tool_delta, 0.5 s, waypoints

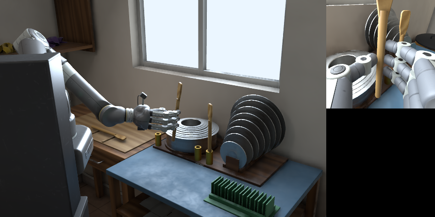R 27 512 1316, 98 13 13, 12 6 -99, 9, tips 0 -17 175, 30 16 178, 0 15 178, -30 15 178. Base. Camera 721, -1 34 94, 100 4 0

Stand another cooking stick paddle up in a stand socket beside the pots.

R507530562507515492491t500515494i500491497m500490496r500490496 B500500500
